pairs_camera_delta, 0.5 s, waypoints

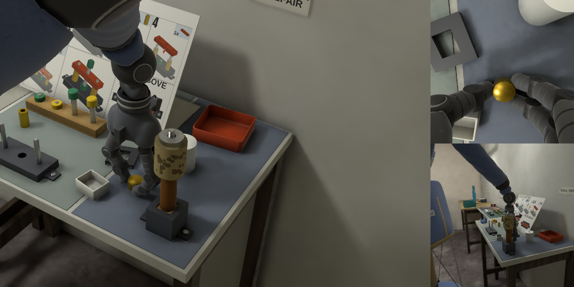R -162 71 1090, -9 79 61, 85 38 -36, 20, tips 0 -22 176, 15 21 178, -15 19 177. Base. Camera 756, 9 -79 -61

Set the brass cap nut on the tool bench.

position x=+1 y=-6 z=-4 rotation rx=+0.1 ry=+0.0 rz=-0.3 grip=+9 thumb thumb_x=+0 thumb_y=-5 thumb_z=+0 index index_x=+0 index_y=+5 index_z=+0 middle middle_x=+0 middle_y=+5 middle_z=+0 | base forward=+1 left=+0 turn_left=+0.0
